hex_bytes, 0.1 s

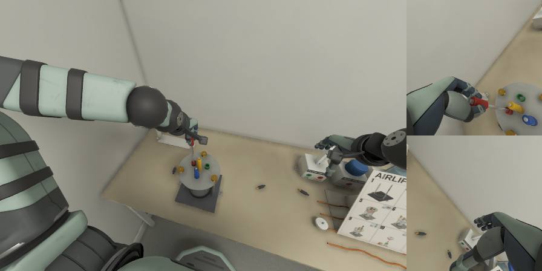R 349 357 238, 0 100 1, 27 -1 96, 81, tips 13 -10 103, 18 89 104, 3 90 105, -11 90 102. L -41 376 331, -1 100 0, -29 -1 -96, 11, tips 12 -28 104, 20 -50 105, 5 -52 105, -8 -37 47. Base. Camera 717, 0 73 68, 100 0 0

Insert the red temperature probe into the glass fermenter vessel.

8008008008008008000008008008008008008008008008008008008008037FA884800800800FFF800800800800800800800800800800800800800800800
